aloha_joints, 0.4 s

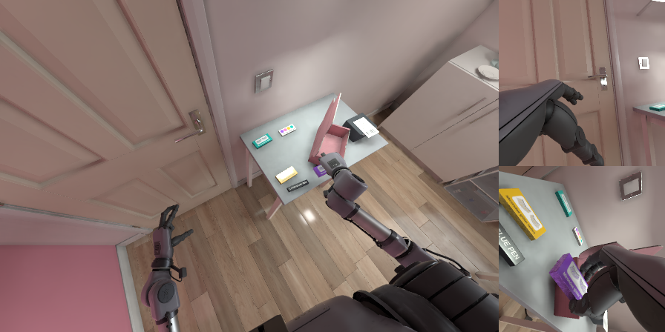R joints -31 40 123 -12 -58 22, 366 -480 108, 10 -55 -83, 99 7 7, 43, tips 15 17 124, 23 76 126, 5 75 125, -12 42 56, -28 39 51. L joints -30 6 127 56 -24 -19, 401 173 113, 55 -56 -62, -79 -13 -59, 96, tips 15 12 123, 26 -105 124, 5 -106 125, -11 -40 66, -27 -38 60. Torso joints 571. Base. Camera 216 -25 783, 39 -17 -90, -41 -91 0
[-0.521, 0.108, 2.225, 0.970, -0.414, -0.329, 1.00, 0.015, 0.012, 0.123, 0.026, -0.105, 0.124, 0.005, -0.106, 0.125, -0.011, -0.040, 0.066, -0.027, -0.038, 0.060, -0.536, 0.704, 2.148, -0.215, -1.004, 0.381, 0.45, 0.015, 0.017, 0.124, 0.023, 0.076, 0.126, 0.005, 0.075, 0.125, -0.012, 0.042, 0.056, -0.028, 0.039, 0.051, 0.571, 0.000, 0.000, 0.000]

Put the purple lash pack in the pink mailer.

[-0.521, 0.106, 2.225, 0.966, -0.414, -0.328, 1.00, 0.015, 0.012, 0.123, 0.026, -0.105, 0.124, 0.005, -0.106, 0.125, -0.011, -0.040, 0.066, -0.027, -0.037, 0.060, -0.301, 0.856, 1.929, 0.057, -1.008, 0.345, 0.30, 0.016, 0.029, 0.122, 0.023, 0.071, 0.125, 0.005, 0.068, 0.123, -0.012, 0.042, 0.056, -0.027, 0.039, 0.052, 0.571, 0.000, 0.000, 0.000]
